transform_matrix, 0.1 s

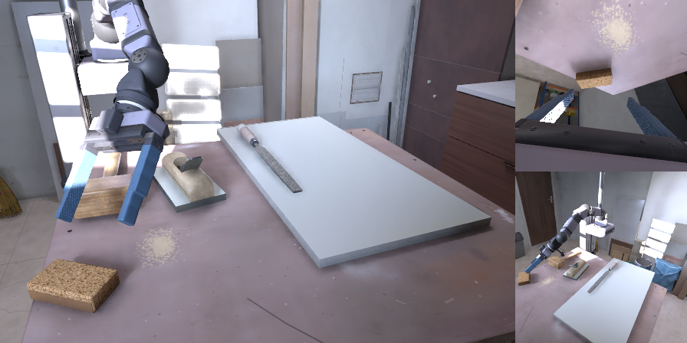R 21 -739 104, -41 -64 -65, 71 -67 22, 128. Camera 106 -1276 402, 27 86 -43, 95 -31 -1
matrix: 0.579 0.706 -0.408 0.021 0.366 -0.672 -0.644 -0.739 -0.728 0.224 -0.648 0.104; gripper: 0.128

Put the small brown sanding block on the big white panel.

matrix: 0.448 0.783 -0.431 0.004 0.432 -0.611 -0.663 -0.752 -0.783 0.111 -0.612 0.086
